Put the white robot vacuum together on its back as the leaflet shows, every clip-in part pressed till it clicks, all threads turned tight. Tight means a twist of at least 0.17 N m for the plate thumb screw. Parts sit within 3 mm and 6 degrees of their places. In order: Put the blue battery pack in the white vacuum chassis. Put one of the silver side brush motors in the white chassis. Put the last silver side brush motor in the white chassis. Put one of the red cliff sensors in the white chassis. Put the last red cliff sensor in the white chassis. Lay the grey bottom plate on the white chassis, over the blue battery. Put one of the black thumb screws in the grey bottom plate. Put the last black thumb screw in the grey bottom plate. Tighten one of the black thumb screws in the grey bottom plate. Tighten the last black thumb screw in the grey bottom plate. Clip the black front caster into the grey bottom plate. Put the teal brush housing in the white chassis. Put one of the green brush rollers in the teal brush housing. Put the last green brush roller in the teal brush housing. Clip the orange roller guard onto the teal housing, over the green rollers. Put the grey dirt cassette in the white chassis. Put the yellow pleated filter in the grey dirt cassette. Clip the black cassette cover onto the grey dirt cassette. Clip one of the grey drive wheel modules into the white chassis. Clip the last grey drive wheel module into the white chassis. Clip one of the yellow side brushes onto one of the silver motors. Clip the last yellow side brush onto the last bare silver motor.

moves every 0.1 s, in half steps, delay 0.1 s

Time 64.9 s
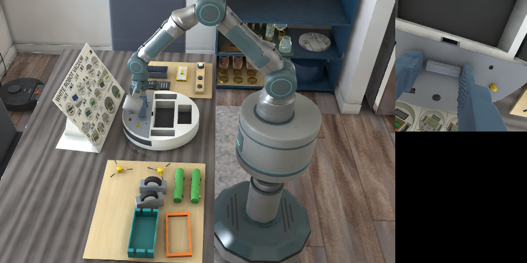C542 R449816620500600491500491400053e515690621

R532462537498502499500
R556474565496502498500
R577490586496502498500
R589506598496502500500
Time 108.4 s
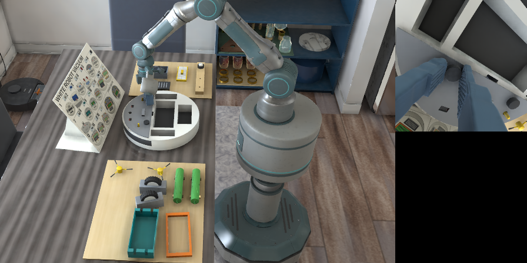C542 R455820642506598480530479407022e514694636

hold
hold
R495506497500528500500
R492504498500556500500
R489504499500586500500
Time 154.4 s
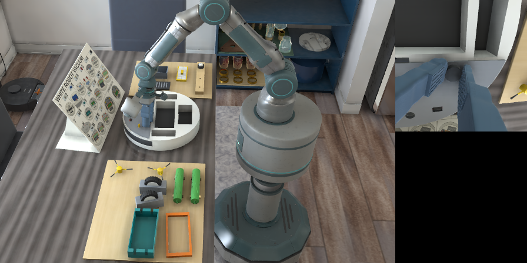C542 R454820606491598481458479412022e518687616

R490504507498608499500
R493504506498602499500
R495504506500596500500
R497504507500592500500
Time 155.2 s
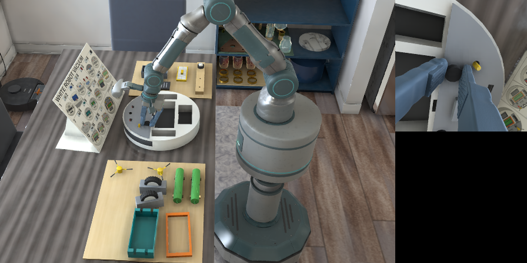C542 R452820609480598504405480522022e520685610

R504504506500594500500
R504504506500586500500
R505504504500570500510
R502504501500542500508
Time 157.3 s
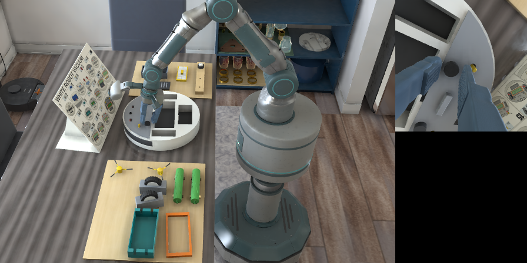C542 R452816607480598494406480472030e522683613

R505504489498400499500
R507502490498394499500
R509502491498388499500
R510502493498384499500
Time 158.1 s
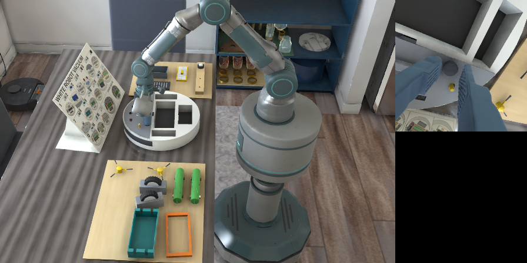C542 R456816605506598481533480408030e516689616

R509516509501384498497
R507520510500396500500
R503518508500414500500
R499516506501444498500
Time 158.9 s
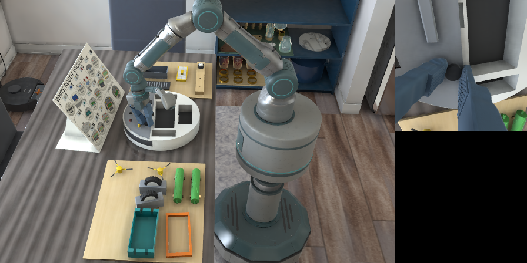C542 R458820607519598492591479464022e511694614

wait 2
R497508497500526500500
R494504493500556500500
R493504492500586500500
R489504490500602500500
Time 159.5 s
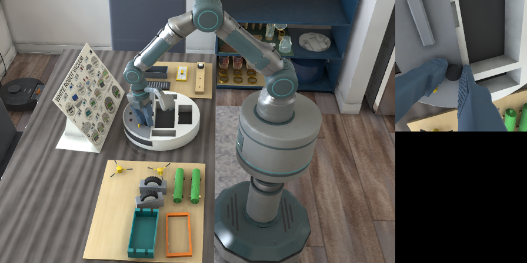C542 R458820606517598488580479443022e512693615

R488504492501610498500
R487504494501612498500
R486504496500614500500
R486504498500614500500
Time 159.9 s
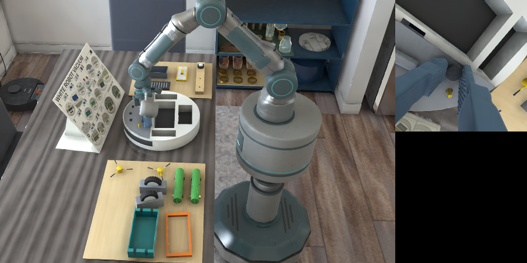C542 R456820605504598479518479404022e515690617

R487504500500612500500
R488504503500612500500
R489504504500610500500
R490504507500608500500
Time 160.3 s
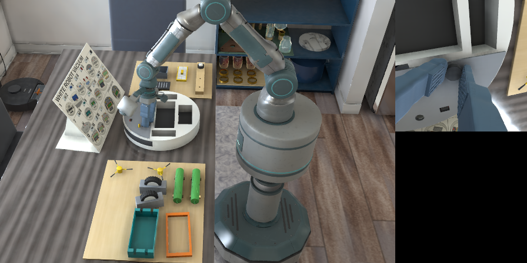C542 R453820606488598483445479420022e519686616

R495504506500600500500
R495506506500594500500
R497506507501590498500
R498506508501588498500
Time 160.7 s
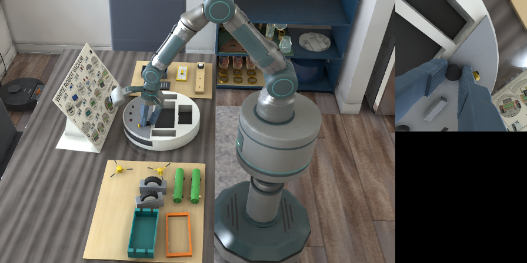C542 R452820608479598494406479473022e521685613

R501508507500586500500
R501508507500588500500
R503508508498592499500
R504508506500590500500
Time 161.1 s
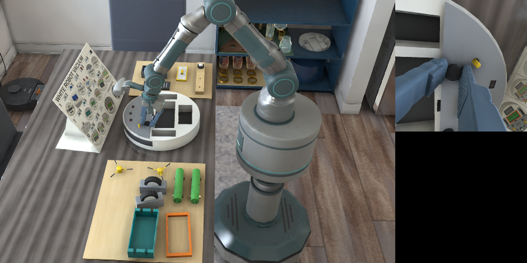C542 R452820609480598507408479532022e520685609

R505508504501580498500
R503508503501562498500
R502508501501534498500
hold
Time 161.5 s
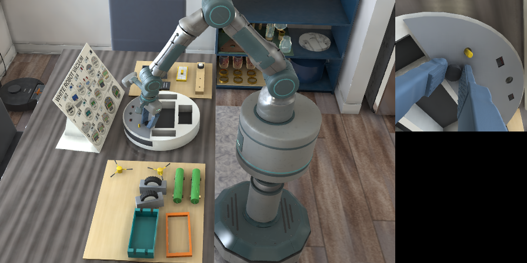C542 R453820610485598515434479572022e519686607

hold
R497506501500500500510
R495502502498500499508
hold
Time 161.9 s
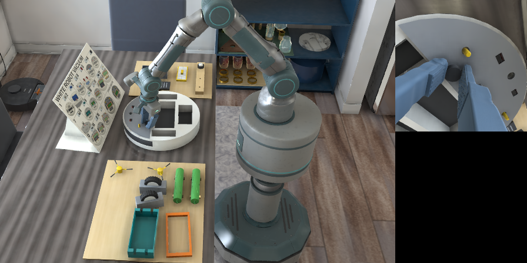C542 R453820611485598515435479573024e519686608

hold
hold
hold
hold
hold
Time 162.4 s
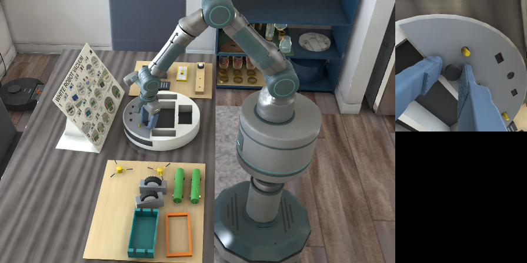C542 R453819611486598514435480573029e519686608

R497490501
R497474505502496501500
R507460523502486501500
R520460547500474500513
R536470580499454497500
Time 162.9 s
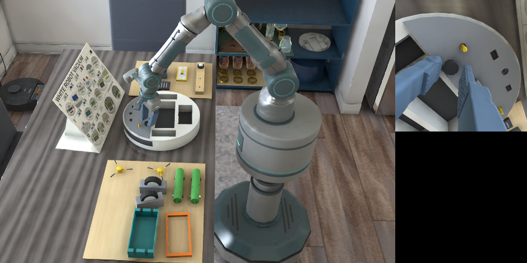C542 R454813613485598514431479569030e525681611

R547482603497440497500
R553496615497434497500
R554502613499434497500
R553508610499434497500
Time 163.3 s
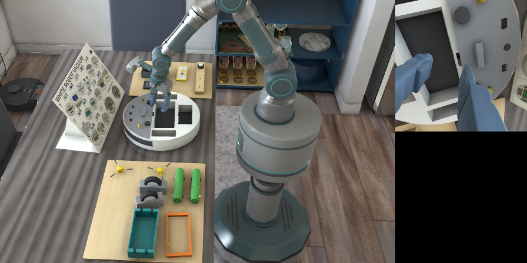C542 R463810631483598507411481542043e532677620

R553508608500434496500
R554508613502434496500
R556508616502430496500
R557508619502428496500
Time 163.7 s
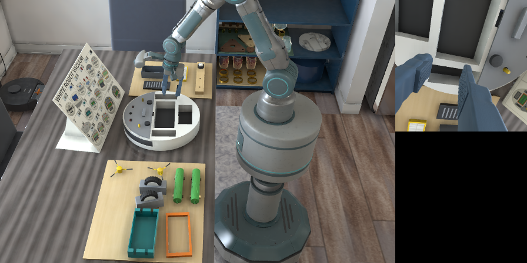C542 R476811656483599498402483492043e538676637

R559510620502428496500
R559510620503428497500
R558508622503428497500
R558508622504428495500
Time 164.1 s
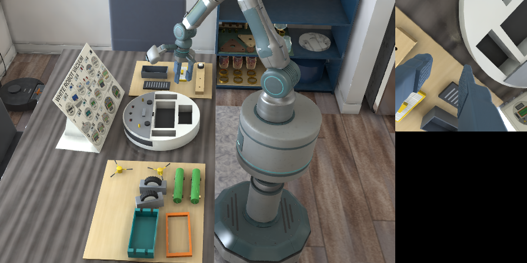C542 R488812680487599491418484445043e542678651

R560508623504430495500
R560510623504428495500
R560510623506428496500
R557516619506430496500
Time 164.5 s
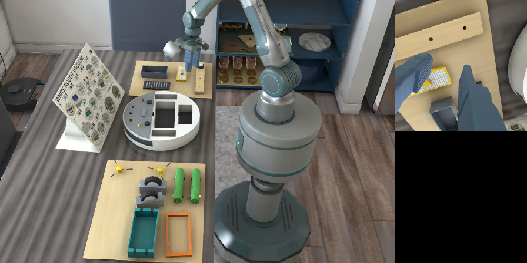C542 R501813705494599488454487412043e545684664

R554522613505434498500
R542528590503448497500
R526532558503468497500
R510526527503484497500
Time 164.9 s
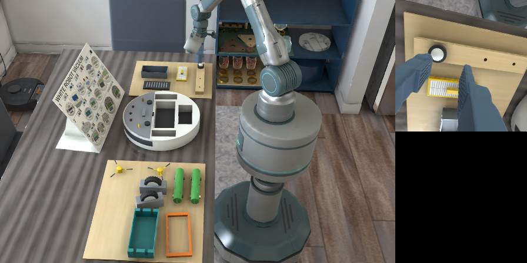C542 R511818725499599489493489401043e547691675

hold
hold
hold
hold
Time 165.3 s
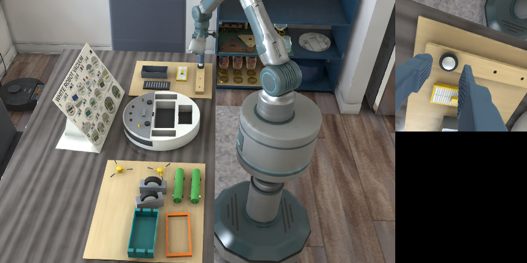C542 R512820728500599490497490401043e546692676

R498514499
R498524499
R498532499
R497530501
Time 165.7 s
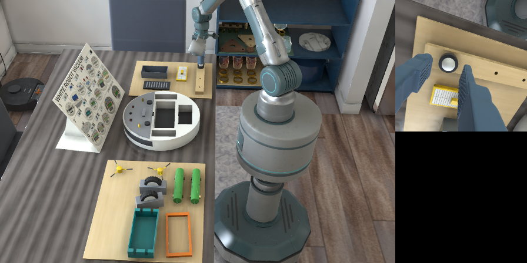C542 R512823728500600490497490401043e545694678

R498530499
R498528499
R497524501502500501500
R497520503
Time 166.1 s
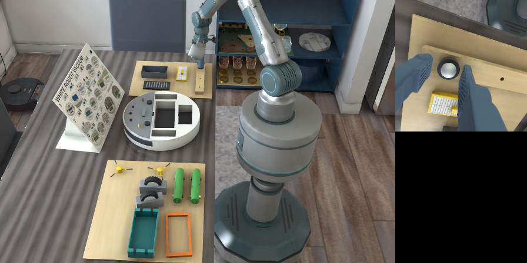C542 R512828728500600490497490401043e544696679

hold
R497506501
hold
R498502499500500500478
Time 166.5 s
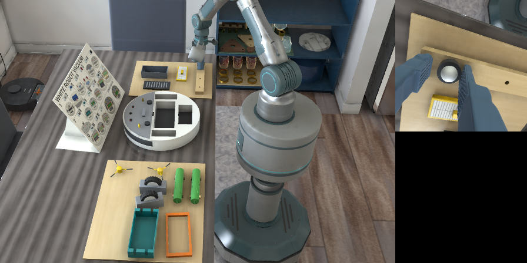C542 R512830728500600491497491400043e544697680

hold
hold
hold
hold
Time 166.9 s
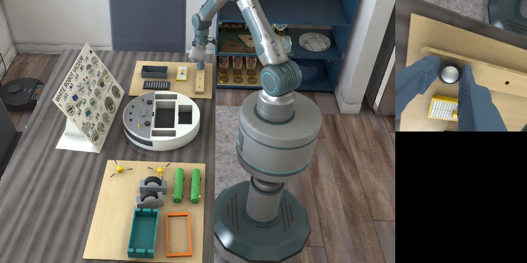C542 R512830728500600491497491400032e544697680

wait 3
R498490499
R498474499
R498450499
R496436494
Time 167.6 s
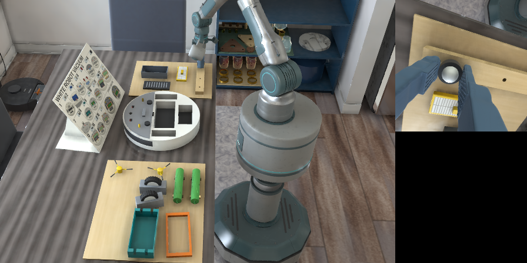C542 R512825728499600491497491400032e545694678

R481436478
R466446455498502499500
R444462426499504497500
R428472403500506500500
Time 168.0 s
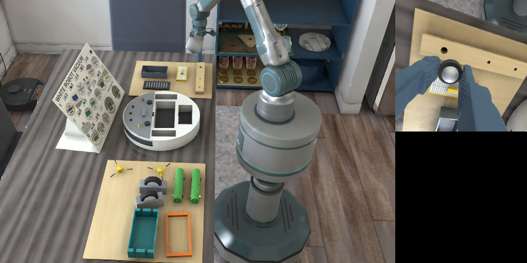C542 R506813720500600491495491401032e545687670

R418484392500506500500
R417490389497506501500
R417496389497506501500
R417496389499506502500
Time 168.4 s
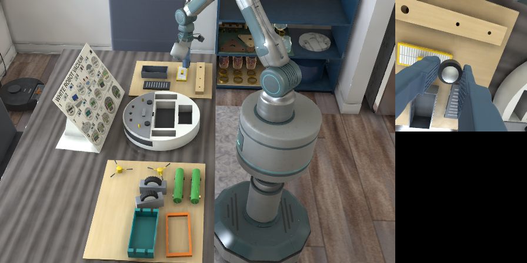C542 R490810698500600491491491401032e538684658

R417498389499506502500
R417498389497506501500
R415498388497506501500
R415496388497506501500
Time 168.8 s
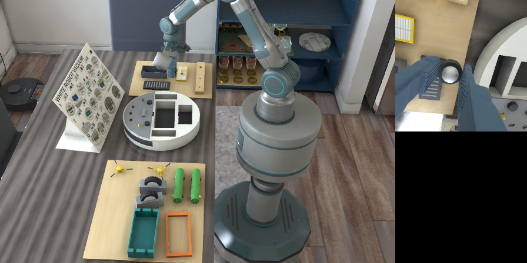C542 R474809676499600491487491401032e531683647

R415496388499506502500
R417498389499506502500
R414498390497506501500
R414498390497506501500
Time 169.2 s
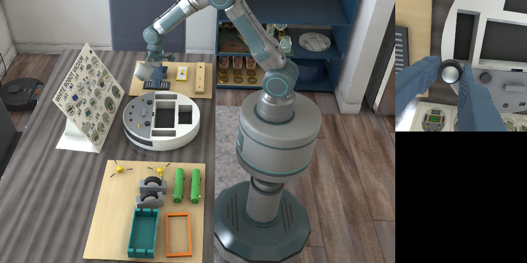C542 R458808654499600491482491402032e523685636

R414498390498506499500
R415502388499506502500
R419508394499506502500
R425516404499506502500
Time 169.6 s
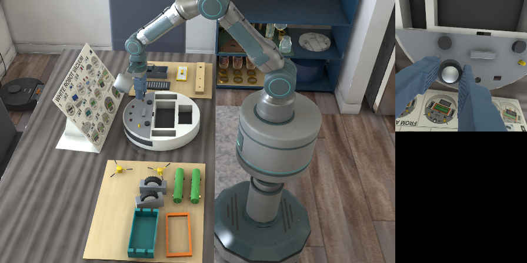C542 R443808634499600491478491403032e517689629

R445524433
R466528460497502501500
R484520486
R493510497
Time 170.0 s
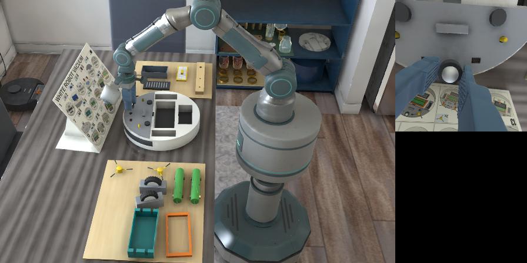C542 R434812622498600490476490403032e509696622

hold
hold
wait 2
R495504502
hold
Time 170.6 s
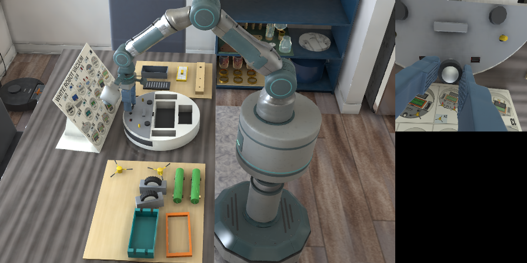C542 R434812622498599490476490403032e509696622

hold
hold
R496510498
R497518497
R497524497
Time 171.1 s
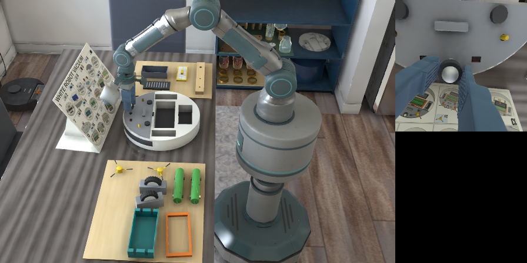C542 R434813622498599490476490403032e508697622

R496524498
R496522500
R497522501
R498522499
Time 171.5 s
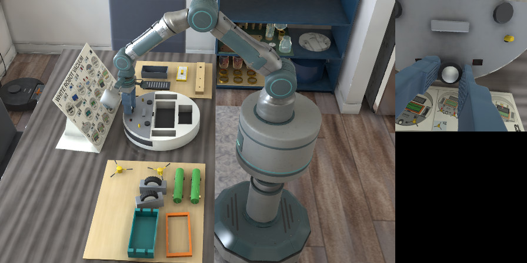C542 R434817622498599490476490403032e507699622

R496522498
R496522500
R496522500
R496526500500500500500
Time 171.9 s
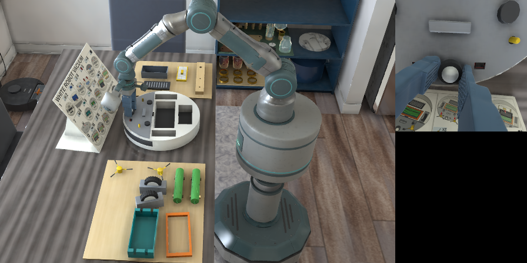C542 R434819622498600490476490403032e506700622

R496530500
hold
hold
R496516500
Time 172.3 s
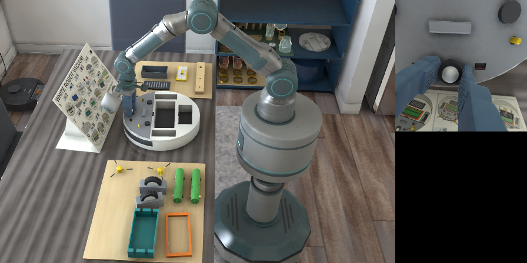C542 R434820622498600491476491403032e506701622

R496502498
R496500498
hold
R496500500
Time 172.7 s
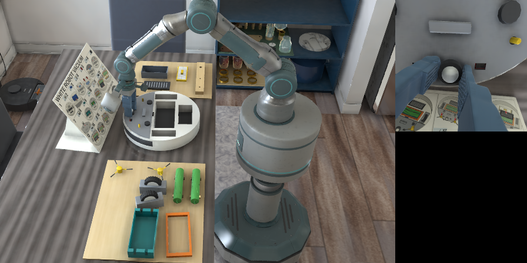C542 R434820622498600491476491403032e506700622

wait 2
R496502498500500500510
R495504497500500500508
hold
R496504498
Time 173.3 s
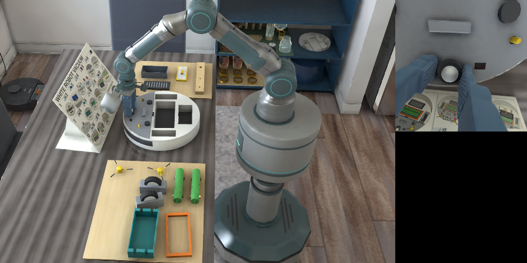C542 R434820622498600491476491403040e506700622

hold
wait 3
R498486499
R498468499
R498450495
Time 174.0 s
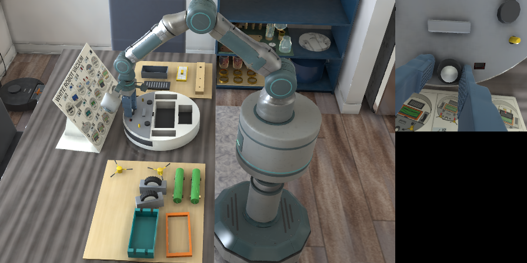C542 R434819622498600491476491403040e507700622

R500448485501494498491
R507454452501484498500
R515468419503472499500
R524484390503462499500
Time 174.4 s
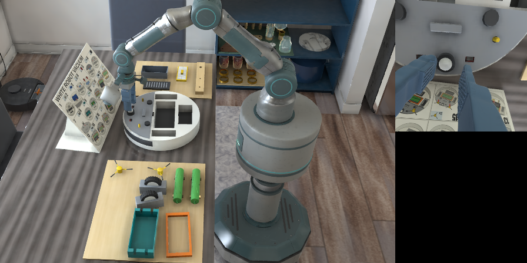C542 R435808616499600491483491402031e512693617

R527496376503456499500
R529508370501452498500
R527512369500452500500
R528514372500454500500
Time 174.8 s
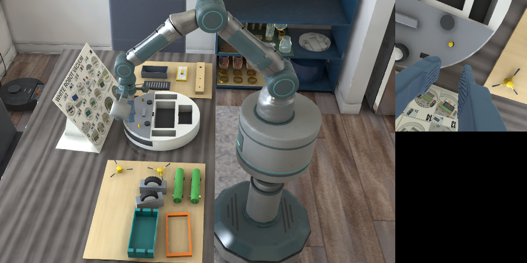C542 R441806594501600494509493401031e514691607

R529512370502454501500
R527512369502454501500
R527512369500454500500
R528514372500454500500
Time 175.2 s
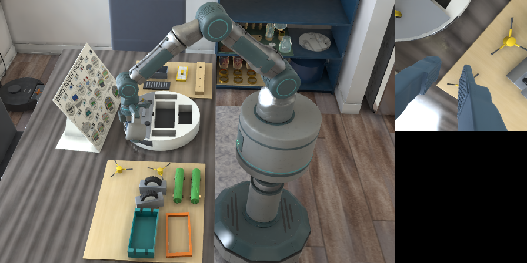C542 R447809564502600496545496411031e516693590

R526514371500452500500
R526512371500452500500
R526512371500454500500
R526512371499454502500
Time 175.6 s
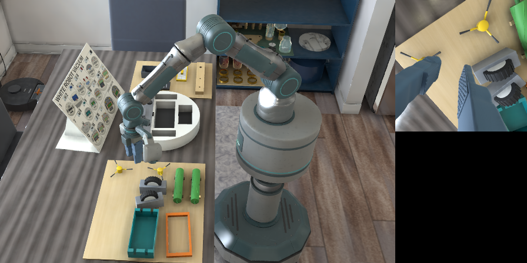C542 R453811538503600499572497430031e518698576

R529514370499454502500
R529512370499454502500
R527512369499454502500
R526514371499454502500
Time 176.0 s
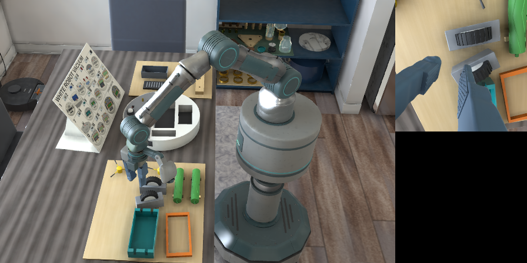C542 R460813512502600500590499457031e520706562

R526518373499454502500
R525526379499456502500
R523532389497462501500
R514536423497474501500
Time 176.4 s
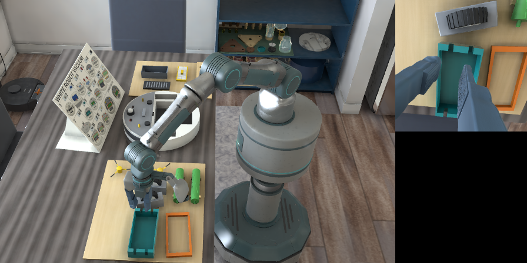C542 R465816489500600501599500483031e522716551

R507534457497484501500
R500522487
hold
R496502500
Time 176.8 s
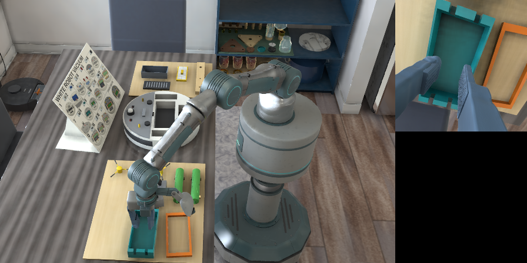C542 R467822478500600500600500497031e523725545

hold
hold
R496514498
R496526498
R496542498
